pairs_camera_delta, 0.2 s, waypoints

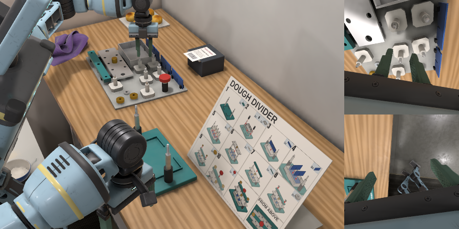R -90 218 917, 1 79 61, -65 47 -60, 110. L -110 -244 1716, 0 87 50, 100 1 -2, 35. Base. Camera 1789, -1 -79 -61

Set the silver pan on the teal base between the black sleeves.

R: position x=+0 y=+0 z=+0 | L: position x=+0 y=-22 z=+49 rotation rx=+2.4 ry=-6.0 rz=-4.6 | base forward=+0 left=+0 turn_left=+0.0
